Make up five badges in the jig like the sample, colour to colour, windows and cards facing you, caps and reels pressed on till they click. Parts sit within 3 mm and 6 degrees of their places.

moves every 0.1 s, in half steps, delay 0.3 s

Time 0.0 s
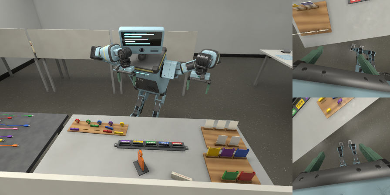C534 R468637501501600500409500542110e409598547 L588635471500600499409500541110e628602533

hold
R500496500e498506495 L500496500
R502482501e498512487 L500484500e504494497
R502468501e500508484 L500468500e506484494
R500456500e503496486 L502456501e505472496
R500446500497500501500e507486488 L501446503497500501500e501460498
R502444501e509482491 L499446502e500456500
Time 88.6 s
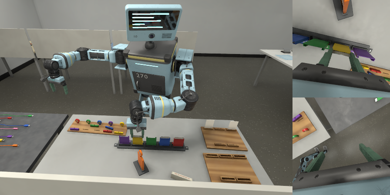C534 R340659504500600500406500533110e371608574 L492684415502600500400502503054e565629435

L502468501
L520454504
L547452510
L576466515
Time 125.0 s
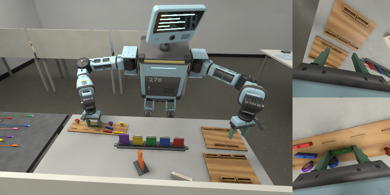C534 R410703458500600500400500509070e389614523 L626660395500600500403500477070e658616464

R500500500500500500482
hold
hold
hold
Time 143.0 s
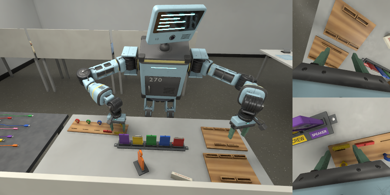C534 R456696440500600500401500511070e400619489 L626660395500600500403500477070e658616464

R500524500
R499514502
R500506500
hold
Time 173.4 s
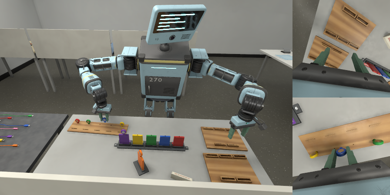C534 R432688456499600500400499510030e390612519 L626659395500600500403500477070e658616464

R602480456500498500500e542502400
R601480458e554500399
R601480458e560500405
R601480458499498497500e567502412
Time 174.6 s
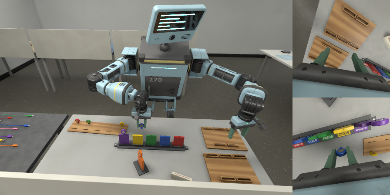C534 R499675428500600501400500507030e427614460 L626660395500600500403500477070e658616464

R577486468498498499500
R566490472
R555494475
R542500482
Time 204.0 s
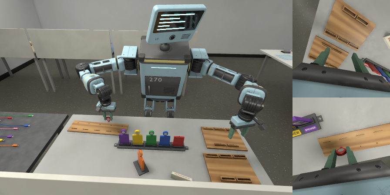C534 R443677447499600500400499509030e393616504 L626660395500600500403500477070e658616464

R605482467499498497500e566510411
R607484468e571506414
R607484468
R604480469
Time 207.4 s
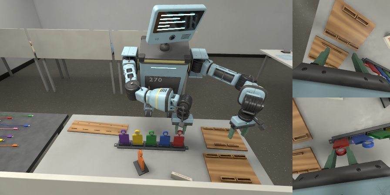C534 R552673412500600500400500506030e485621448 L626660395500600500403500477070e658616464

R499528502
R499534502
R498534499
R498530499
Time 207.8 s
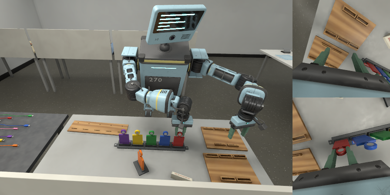C534 R553676412500600500400500506030e485621448 L626659395500600500403500477070e658616464

R498516499
R497502501
R497498501
hold
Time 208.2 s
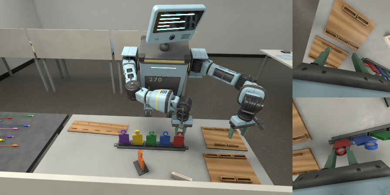C534 R553677412500600499400500506030e485622448 L626660395500600500403500477070e658616464

hold
hold
hold
R498500499501498503539
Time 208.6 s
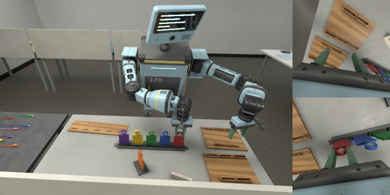C534 R553676412500600500400500505030e485622448 L626660395500600500403500477070e658616464

hold
hold
hold
hold
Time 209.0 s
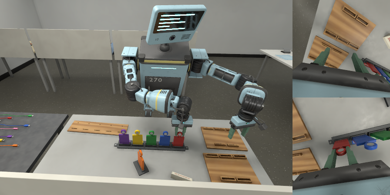C534 R553676412500600500400500505037e485622448 L626659395500600500403500477070e658616464

hold
R500496500
R501480503
R500458509
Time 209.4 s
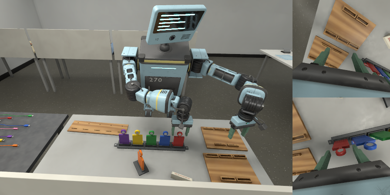C534 R552676412499600500400499505069e485622448 L626659395500600500403500477070e658616464

R500434525
R502420542
R502426549e487464495
R501442544e489468496
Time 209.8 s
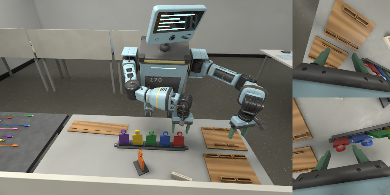C534 R552670414499600500400499505069e485620448 L626660395500600500403500477070e658616464

R499462531
R499478518
R501490507
hold
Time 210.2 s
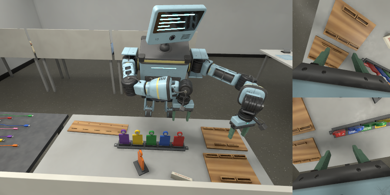C534 R553655423500600500400500505069e482612447 L626660395500600500403500477070e658616464

hold
hold
hold
hold
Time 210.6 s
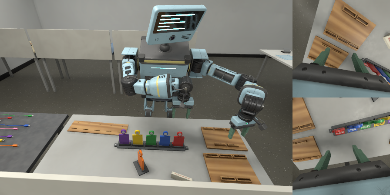C534 R553653425499600500400499505069e481611447 L626660395500600500403500477070e658616464

hold
hold
hold
hold
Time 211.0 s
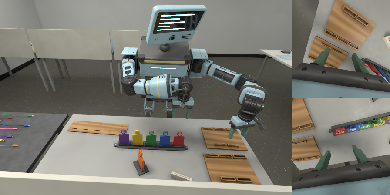C534 R553653425499600500400499505069e481611447 L626660395500600500403500477070e658616464

hold
hold
hold
hold
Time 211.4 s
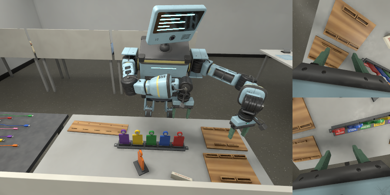C534 R553653425499600500400499505069e481611447 L626660395500600500403500477070e658616464

done
